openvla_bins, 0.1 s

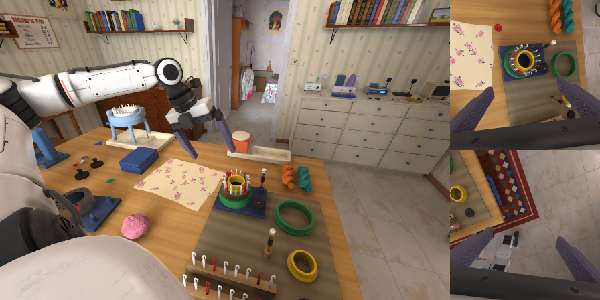R 435 171 86, 0 85 52, 70 38 -61, 128. L -40 6 572, 38 74 56, 90 -16 -39, 128. Base. Head 46 32. Camera 574, 0 -85 -52

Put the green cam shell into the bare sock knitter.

128 128 128 128 128 128 255 134 133 132 124 131 119 255 128 128 128 128 128
